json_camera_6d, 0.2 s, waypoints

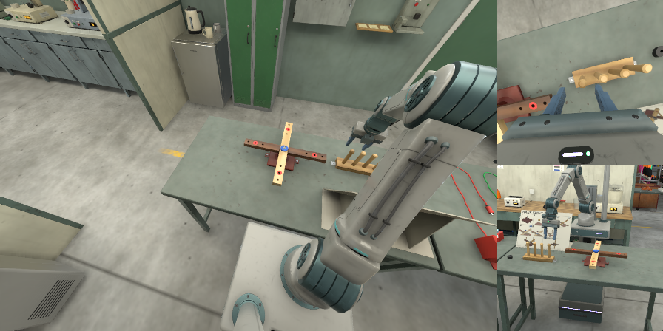R 488 -92 750, 8 41 91, 91 34 -24, 57. Base. Camera 728, 0 -58 -82
{"arm": {"position": [0.488, -0.092, 0.750], "rotation": [0.404, -0.846, 0.346, 0.911, 0.337, -0.238], "gripper": 0.057}, "base": [0.000, 0.000, 0.000]}

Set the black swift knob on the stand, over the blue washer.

{"arm": {"position": [0.542, -0.086, 0.743], "rotation": [0.402, -0.860, 0.314, 0.911, 0.341, -0.233], "gripper": 0.057}, "base": [0.000, 0.000, 0.000]}
